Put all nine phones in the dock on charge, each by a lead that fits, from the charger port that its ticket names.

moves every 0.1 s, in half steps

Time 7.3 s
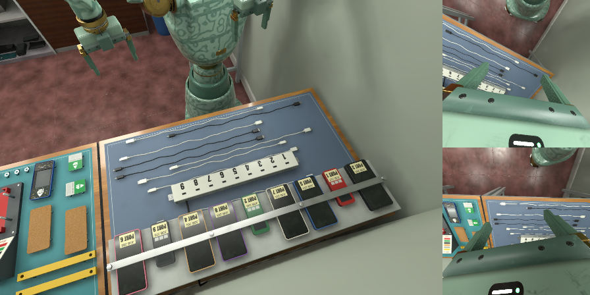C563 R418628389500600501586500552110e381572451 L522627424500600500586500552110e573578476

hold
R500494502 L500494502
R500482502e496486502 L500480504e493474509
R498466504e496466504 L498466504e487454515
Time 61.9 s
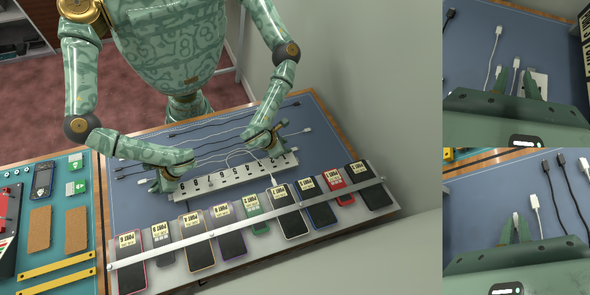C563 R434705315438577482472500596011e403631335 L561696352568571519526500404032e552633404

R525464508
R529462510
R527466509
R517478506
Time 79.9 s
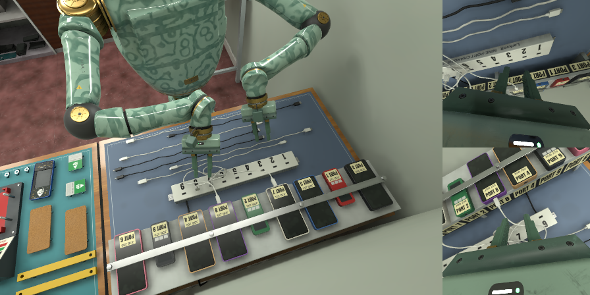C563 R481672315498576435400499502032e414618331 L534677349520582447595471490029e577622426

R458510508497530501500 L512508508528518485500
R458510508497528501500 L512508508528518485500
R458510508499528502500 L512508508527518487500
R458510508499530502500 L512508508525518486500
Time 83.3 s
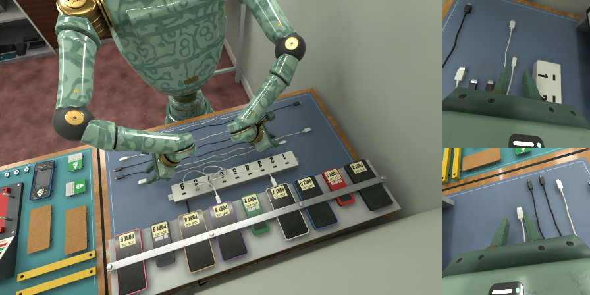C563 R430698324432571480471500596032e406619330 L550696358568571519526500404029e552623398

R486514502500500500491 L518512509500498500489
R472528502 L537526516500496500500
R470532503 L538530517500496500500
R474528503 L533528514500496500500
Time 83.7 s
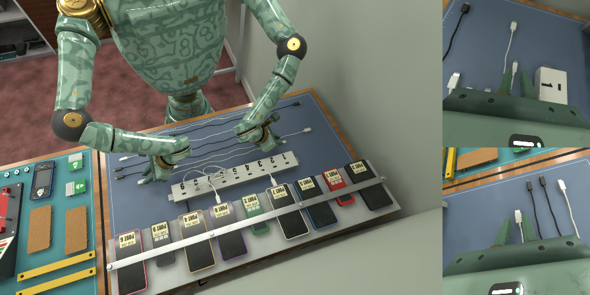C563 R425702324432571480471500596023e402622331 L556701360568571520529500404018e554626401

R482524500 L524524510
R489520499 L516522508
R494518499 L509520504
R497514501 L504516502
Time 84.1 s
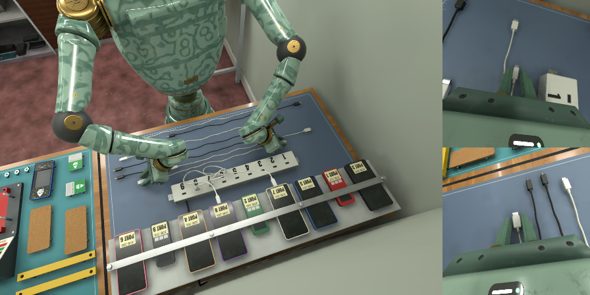C563 R422707324432571480471500596023e401626333 L560706362568571521530500404018e554629403

R499508502
L498504499
hold
hold
R504504502
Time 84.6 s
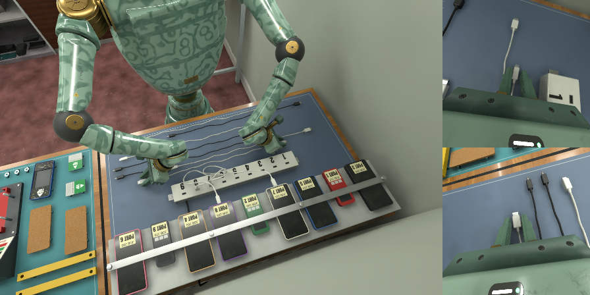C563 R422707324432570479471500596023e401626333 L560706362568570521530500404017e554629403

R505502503
R507502504 L498502499
hold
L498500499
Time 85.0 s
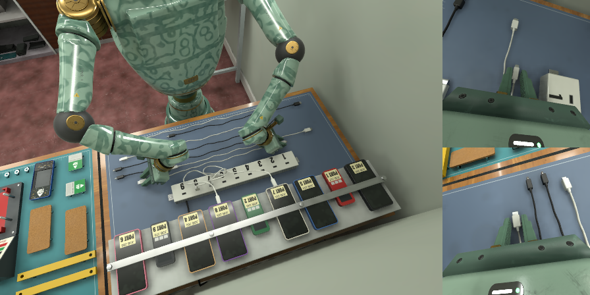C563 R422707324432570479471500596023e402626333 L560706362568570521530500404017e554629403

R505502503501500498477 L498500499499500502483
hold
hold
hold
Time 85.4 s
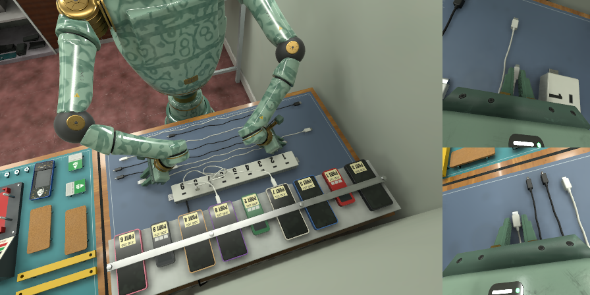C563 R422707324432570479471500596022e402626333 L560706362568571521530500404011e554629403

hold
hold
R502498501 L500496500
R504486502 L500484500
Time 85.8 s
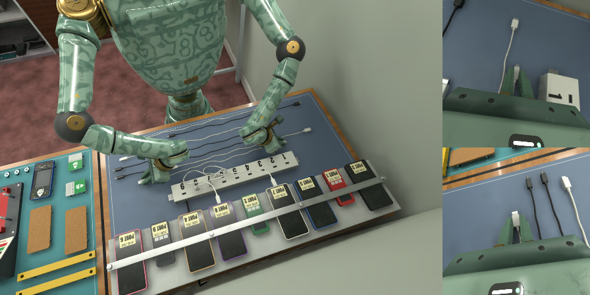C563 R423707324432570479471500596015e402626333 L560706362568571521530500404011e554629403

R504470502 L499468502
R504456502e491474491 L496456500
R504450502 L494452499
R504468502 L496468500
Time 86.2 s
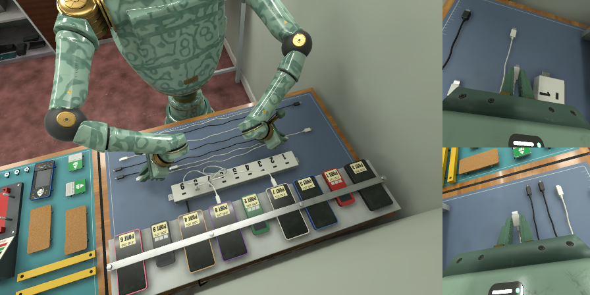C563 R424698324433571479471500596015e400620331 L559697362568571520529499404011e558623403

hold
hold
hold
R499494533499502497500 L493496528
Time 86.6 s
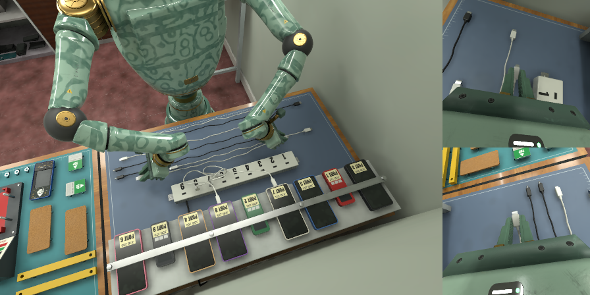C563 R424698324432571480471500596015e401619330 L559696362568571521530500404011e558622403

R502488564496504494500 L489490553500502500500
R517478560494510490500 L498482548500508500500
R534472539492514485500 L508478529502514501500
R550468521490518479500 L514474512502520501500
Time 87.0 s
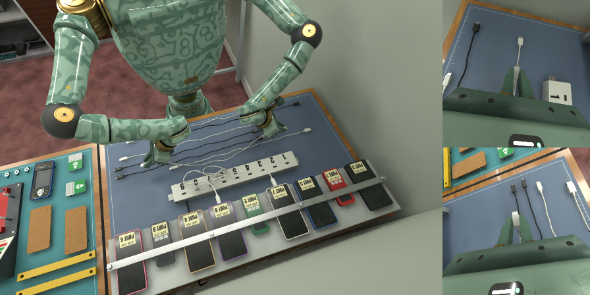C563 R429693336438576481479508597015e402615329 L559693371569571515521500402011e565619407

R557466511488520476500 L517472506500522500500
R561464508486520475500e512478495 L520470501500524500500
R563462505487522473500 L522470496501528498500
R564464503487522473500 L522468491501530498500
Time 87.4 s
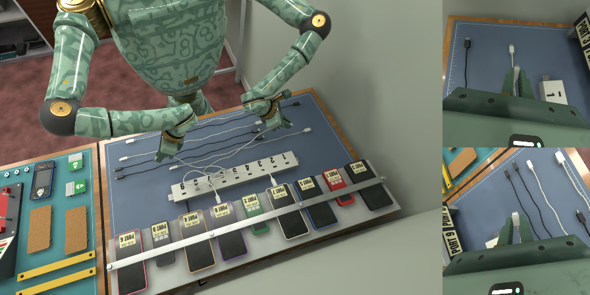C563 R442685337451585482498520598015e405610328 L563686370571571501501500400011e571615413

R564466503485520472500 L522468491500528500500
R564472503485520472500 L524472492500528500500
R565478504487522473500 L524476492500530500500
R570484504484522474500 L525478490500530500500
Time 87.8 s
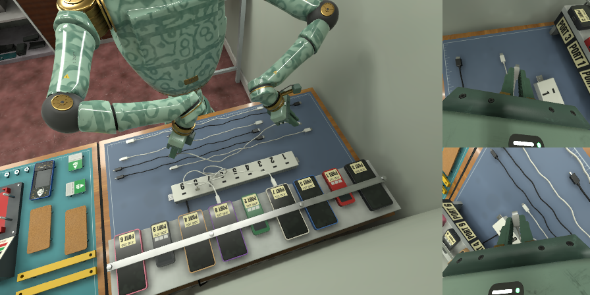C563 R457679338465591478519529594015e410606328 L569680368569571486479501402011e578612421

R572488505485522472500e530504504 L526480488500530500500
R572494505485520472500 L527486487500530500500
R572498505485520472500 L525488486497528501500
R572498503485520472500 L521492484499528502500
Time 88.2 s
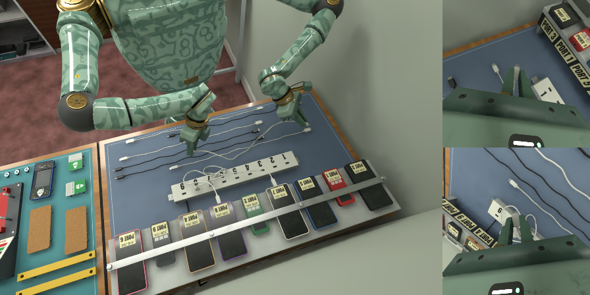C563 R473678339480594472540534585015e418606329 L574677365564571470458500409011e583610430

R572498503485522472500 L516494481500530500500
R572498505487522473500 L503494477500530500500
R572498505485520472500 L492494476500530500500
R572498505485520472500 L487494473500530500500
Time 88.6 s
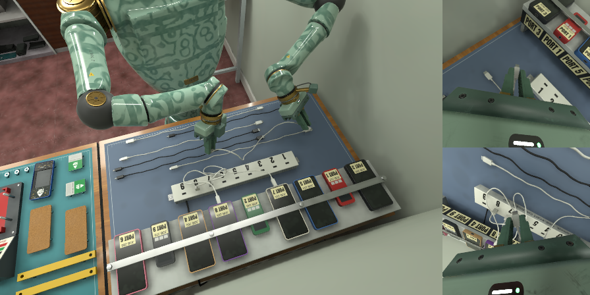C563 R489678340494593464560532573015e427608331 L575676360556571457439501421011e585608435

R565498504486520475500e537518516 L486496475500528500500
R539498502490512484500e521514511 L490498484499516502500
L496498496499506502500
R500500500
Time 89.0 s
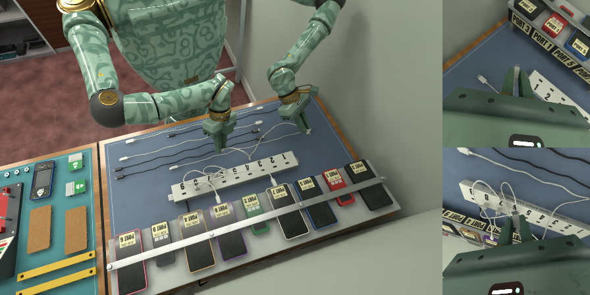C563 R496677340501591459568529567015e432610334 L573676357551571451430500428011e585607436

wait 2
R499500502
L499500502
hold
R497500501 L501500503
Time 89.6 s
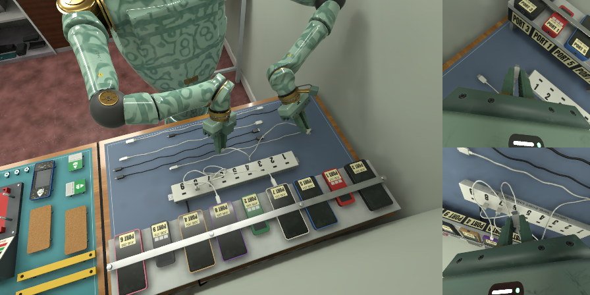C563 R496678340500591459568530567015e432610334 L573676357551571451431500428011e585607437

hold
hold
hold
Le500512504
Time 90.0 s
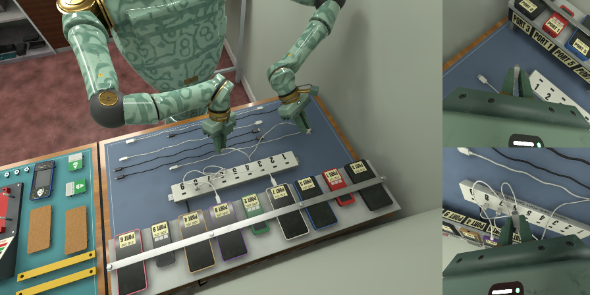C563 R496678340500591459568530567015e432610333 L573676357551571451431500428011e585607437

L498500499e498538517
Le497556528
Le495558529
Le491558527
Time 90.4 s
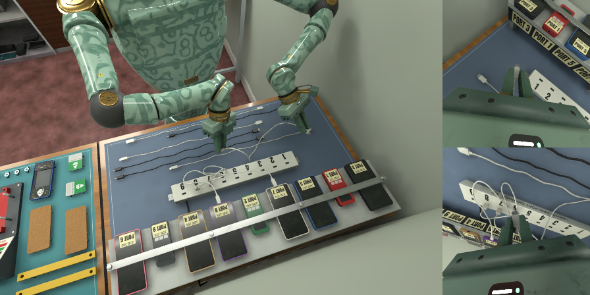C563 R496678340500591459568530567015e432610333 L573676357550571451431500428011e585617442

Le487558527
L500498500e483560525
Le479560521
L499498502499500497500e476560521
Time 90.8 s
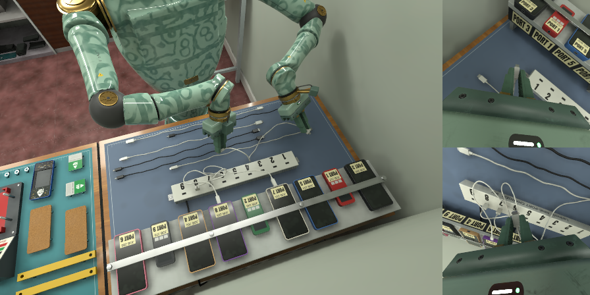C563 R496678340500591459568530567015e432610333 L573676357550571451431500428011e581630447

Le470560519
L498498499e465562516
Le459564515
Le453564514
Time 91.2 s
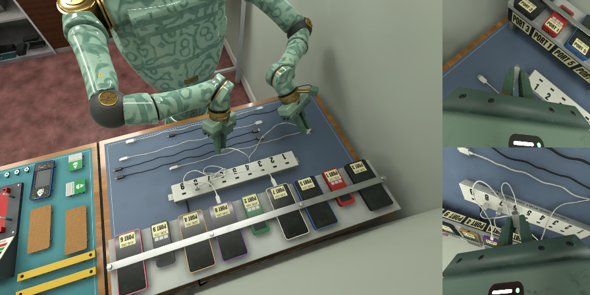C563 R496678340500591459568530567015e432610333 L573676357551571451430500428011e574643451

Le447564512
Le441564506
Le434562503
Le437550500
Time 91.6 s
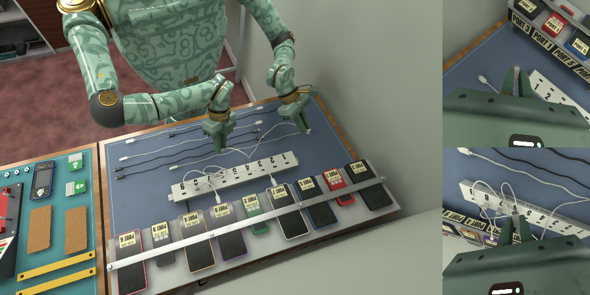C563 R496678340500591459568530567015e432610333 L573676357551571451430500428011e561657452

hold
hold
hold
R532498503495510488500 L504496491500512500500
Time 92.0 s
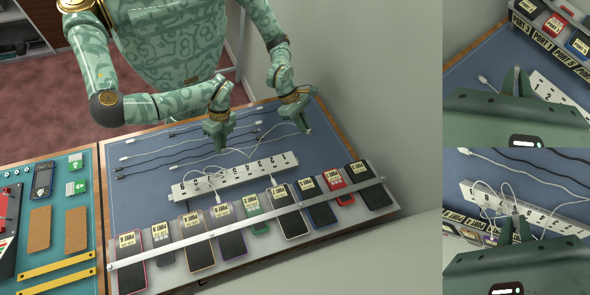C563 R497678340501591459569529566015e432610333 L573676357550571450430500429011e557660452

R561496504488518476500 L508494484500526500500
R573494505485520472500 L521496484499530502500
R574494504485522472500 L535496488499530502500
R572494503485522472500 L547496490500530500500e545460527
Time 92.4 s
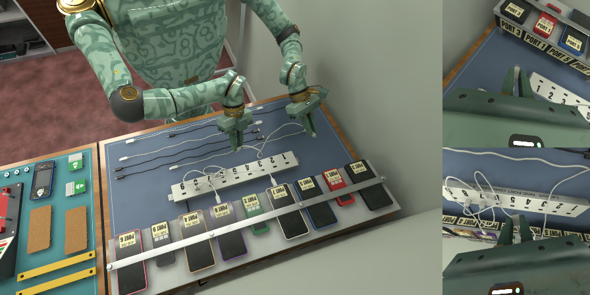C563 R513677341511585448584520551015e442612339 L579675353539571441416500446011e566653456

R570496504485520472500 L559498494500530500500e541458525
R565500499485520472500 L572502494499528502500e538456522
R559506494485520472500 L580506493499524502500e535458511
R551516488486518475500 L580510488500522500500e526466497
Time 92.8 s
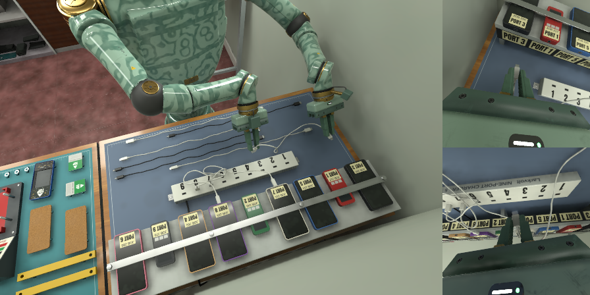C563 R527678341518576437593507535015e452616346 L595676351526571434407500464011e574644460

R543526481488514480500 L573512483500520500500e517476484
R529540470491510487500 L551516470500512500500
R518548464496506491500 L525522459500506500500
R508532475498502495500 L506514470
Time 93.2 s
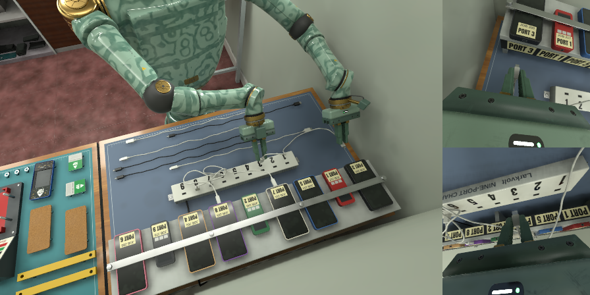C563 R533687334519571432596501528015e456622353 L605680344520571432404500472011e575642453

R501510489 L500504491
hold
hold
hold
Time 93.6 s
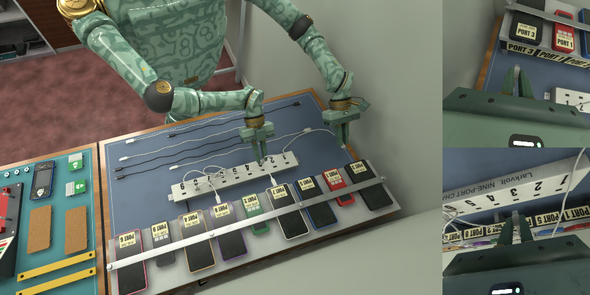C563 R533687334520571432596500528015e456623353 L605680344520571432404500471011e575642452

R504512497 L501494480
R507522495 L505490464
R508522493 L505490458
R507520495 L505490460499500502500
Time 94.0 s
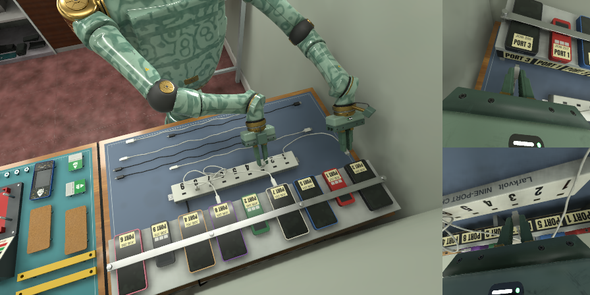C563 R535691332520571432596500528015e458625356 L606679336520571432404500472011e574642445

R504518497 L506490465
R501516498 L507494472
R500516500 L505496478
R500514500 L504498484
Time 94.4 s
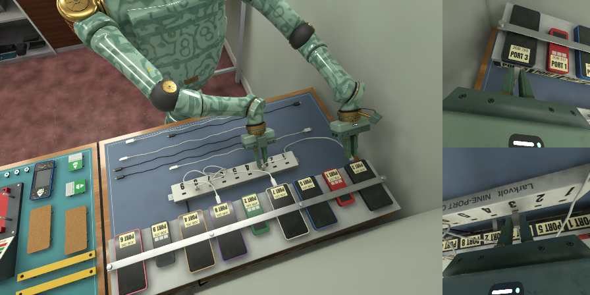C563 R535695332520571432596500528015e458627358 L607678331519571432404499472011e573640437

R500508500 L502502492
R501506498 L501504494
R501510498503500499500 L503504490498500499500
R499516497 L505504485
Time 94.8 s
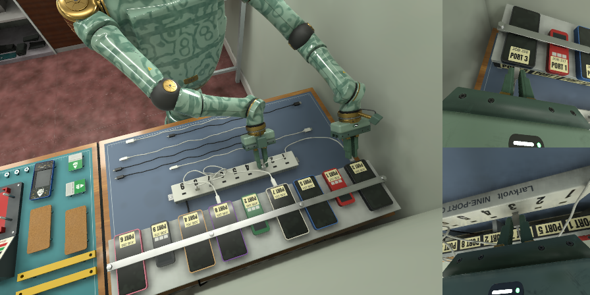C563 R535696332520570432596500528015e459628359 L607678330519570432404499472011e572640436

hold
R499514497504500502500 L504502487
hold
hold
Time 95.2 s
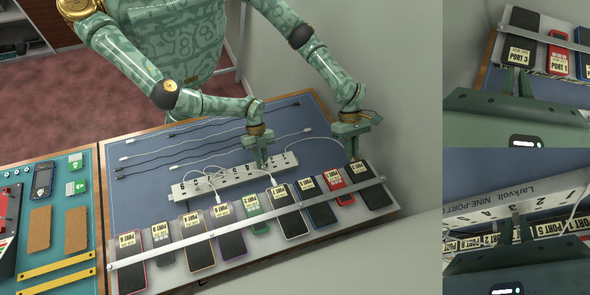C563 R535696332521570432596500528015e459628359 L607678330519571432404499472011e572640435

R499518497 L505504485496498500500
R499522497505500503500 L505504480
R500528496 L506504479496500498500
R500530496508500502500 L507504477496500498500
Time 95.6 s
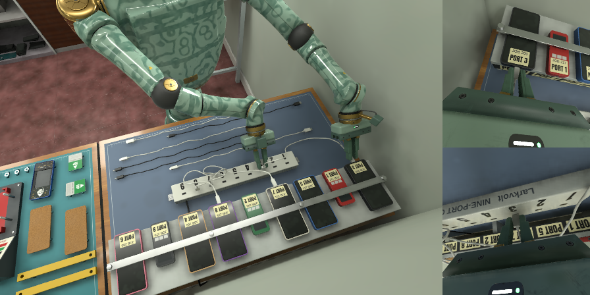C563 R535697332520570432596500529015e459629360 L608678329520570432404499472011e571640434

R500528496
hold
L507504477496500500500
hold
hold
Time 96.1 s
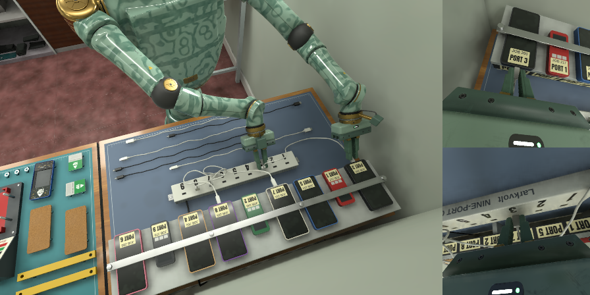C563 R535698332520570432596500529015e459629360 L608678329519570432404499472011e571640434

R498510499504500502500 L503502490498500499500
R500498500502500501500e498490490 L500500500500500500500
R498496499e501490494 L498500504
R498496499498500499500 L497500501500500500500
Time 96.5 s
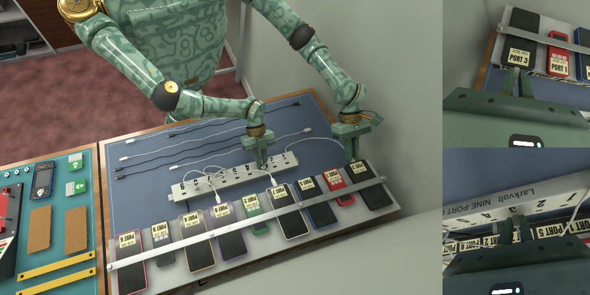C563 R535698332520572433596500529015e459628359 L608678329519570432404499472011e572640436

hold
hold
R498496499500500500514 L497500501502500501514
hold
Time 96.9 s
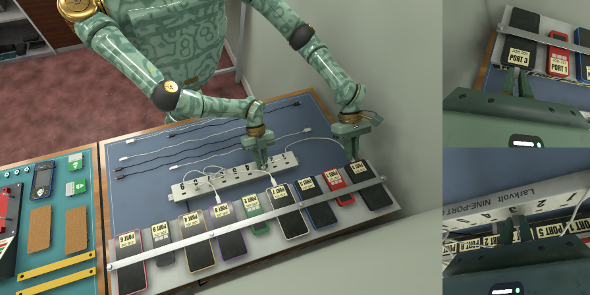C563 R535697332520571433596500529023e459628359 L608678329519571432404499472012e572640435

hold
hold
R497496505 L500496504500500500507
R492468530499500502500 L494478526
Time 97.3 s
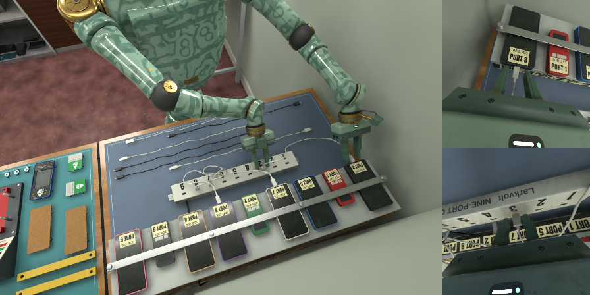C563 R535697332521571433596500529029e458627358 L607678330519571432404499472032e572640436

R485440553500498504500 L486460546500498500500
R483432556504492509500e492466471 L485460553498492499500
R486438546508488515500e496460476 L486474546500486500500
R488446532510484521500 L487486540500484500500
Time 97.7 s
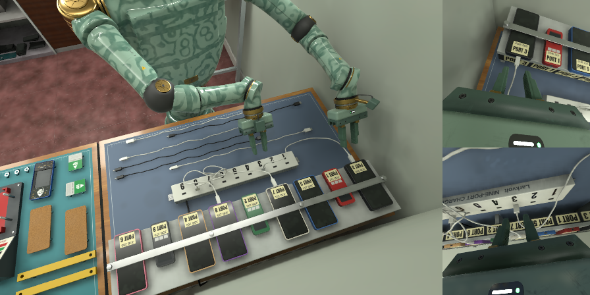C563 R532684343520574436594505534029e457621353 L604670340523571433406499466032e576640447

R487452525512480524500 L487492536500482500500e497512532
R480462517513480527500 L486498533500478500500
R474472512513478527500 L484502528500474500500
R467484504515478528500 L484508523500472500500
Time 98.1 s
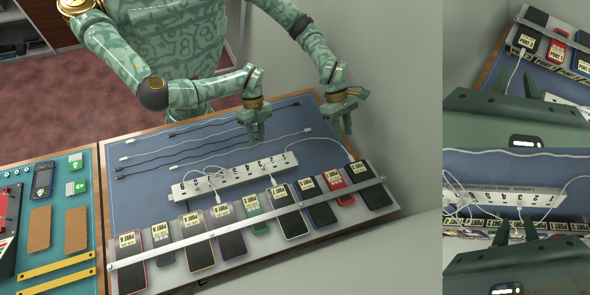C563 R528675347514583446585518549029e455614348 L601670347534571438413499451032e575642453

R458494499514478530500 L483510521500472500500
R452502498512478529500 L484510519500472500500
R449504495513478527500 L484510519501470498500
R447506494513478527500 L481510520501470498500
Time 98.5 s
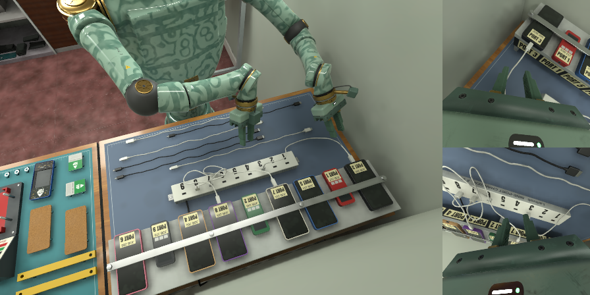C563 R518675346504590456570529565029e449612343 L598672351547571447425499433032e571647452

R445508493513480527500 L481510520500472500500
R445508493514480530500 L483512521500472500500
R446508495514478530500 L482512518500472500500
R448508496513478527500 L482512518501472498500
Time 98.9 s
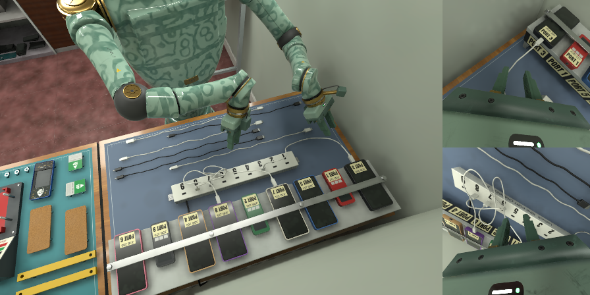C563 R506677344491593465551534579029e444612339 L594675356557571458441499419032e565653450

R447510494513478527500 L481512520501470498500
R446510495512478529500 L481512520500470500500
R446510495512478529500 L481512520502472501500
R446508495513480527500 L484512519503472499500
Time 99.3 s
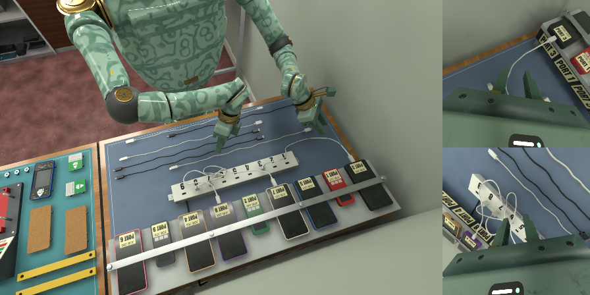C563 R496679343479593471531535588029e439612337 L591678359564571470458499409032e557659446

R447508494515480528500 L482512518501472498500
R447508494515478528500 L481512520500472500500
R447508494512478529500 L481512520500470500500
R446508495512478529500 L484512519501470498500
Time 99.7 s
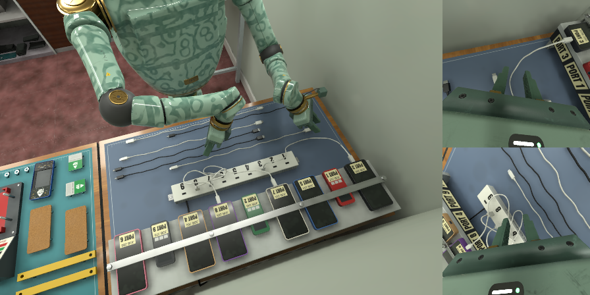C563 R482681342462589476506528596029e436612336 L586681364569571487482500402032e548664441

R449508495513478527500e488508496 L482514518501472498500
R450510493513478527500e492510498 L485516517500472500500
R450512493512478529500e496508500 L486518515500472500500
R453516495512478529500e496512503 L486522515501474498500
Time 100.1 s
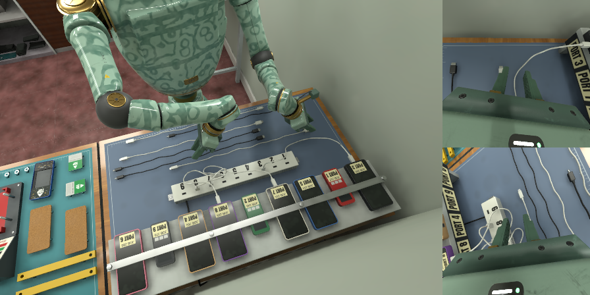C563 R471684340448582477485518597029e434613335 L583685367570571502503500400032e539666436

R457524496513480527500 L487526513501476498500
R460532495512480524500 L487528513500476500500
R462538496509482522500 L486530515500478500500
R462546496507486517500 L485536517500484500500
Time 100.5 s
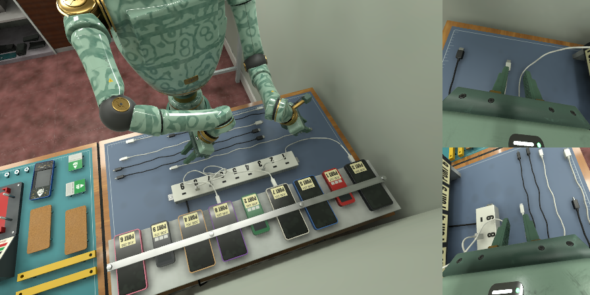C563 R462690339437573475468504595029e434618336 L580691370569571515521500402032e532667433

R463550497505490512500 L485538517500492500500
R477532497 L487524512500496500500
R491510500
hold
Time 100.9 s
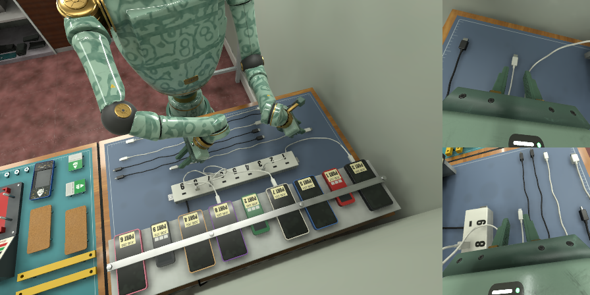C563 R457698338434571474464500593029e431624337 L578696373568571518526500403032e530668434

R500500500500500500500
hold
hold
hold
R502498501
